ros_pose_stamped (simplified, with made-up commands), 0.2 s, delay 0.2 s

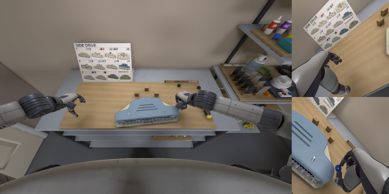R 461 -201 114, 0 0 -100, 96 26 0, 7, tips 18 31 107, 18 61 109, 6 45 63, -10 43 56, -22 42 51. L 421 371 153, 0 0 -100, -100 1 0, 77, tips 15 -1 124, 23 -92 126, 6 -93 125, -10 -40 66, -22 -39 60. Base. Head 0 54. Camera 123 0 674, 58 0 -81, 0 -100 0
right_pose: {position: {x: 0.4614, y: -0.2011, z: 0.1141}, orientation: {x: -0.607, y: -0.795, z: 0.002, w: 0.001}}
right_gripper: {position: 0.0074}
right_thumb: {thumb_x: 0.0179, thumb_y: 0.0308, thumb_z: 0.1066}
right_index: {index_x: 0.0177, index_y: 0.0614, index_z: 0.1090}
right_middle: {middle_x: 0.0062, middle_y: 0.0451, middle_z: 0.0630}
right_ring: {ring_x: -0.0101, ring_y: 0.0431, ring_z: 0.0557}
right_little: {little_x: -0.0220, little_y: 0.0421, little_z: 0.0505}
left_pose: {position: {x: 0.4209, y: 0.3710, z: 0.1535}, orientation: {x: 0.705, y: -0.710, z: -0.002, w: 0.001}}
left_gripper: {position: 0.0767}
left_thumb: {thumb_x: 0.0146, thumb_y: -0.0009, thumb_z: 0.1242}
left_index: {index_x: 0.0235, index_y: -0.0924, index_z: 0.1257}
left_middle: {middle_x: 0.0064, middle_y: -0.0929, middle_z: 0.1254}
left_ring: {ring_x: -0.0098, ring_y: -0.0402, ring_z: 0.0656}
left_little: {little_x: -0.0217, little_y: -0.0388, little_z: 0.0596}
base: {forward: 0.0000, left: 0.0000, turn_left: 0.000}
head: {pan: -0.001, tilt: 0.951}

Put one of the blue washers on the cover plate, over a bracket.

right_pose: {position: {x: 0.4455, y: -0.0973, z: 0.1162}, orientation: {x: -0.574, y: -0.819, z: 0.003, w: 0.002}}
right_gripper: {position: 0.0000}
right_thumb: {thumb_x: 0.0176, thumb_y: 0.0344, thumb_z: 0.1040}
right_index: {index_x: 0.0184, index_y: 0.0558, index_z: 0.1058}
right_middle: {middle_x: 0.0062, middle_y: 0.0443, middle_z: 0.0627}
right_ring: {ring_x: -0.0102, ring_y: 0.0433, ring_z: 0.0556}
right_little: {little_x: -0.0217, little_y: 0.0421, little_z: 0.0504}
left_pose: {position: {x: 0.4209, y: 0.3711, z: 0.1535}, orientation: {x: 0.704, y: -0.710, z: -0.001, w: 0.001}}
left_gripper: {position: 0.0768}
left_index: {index_x: 0.0235, index_y: -0.0923, index_z: 0.1257}
left_middle: {middle_x: 0.0064, middle_y: -0.0934, middle_z: 0.1253}
left_ring: {ring_x: -0.0099, ring_y: -0.0401, ring_z: 0.0653}
left_little: {little_x: -0.0208, little_y: -0.0388, little_z: 0.0595}
base: {forward: 0.0000, left: 0.0001, turn_left: 0.000}
head: {pan: -0.003, tilt: 0.950}
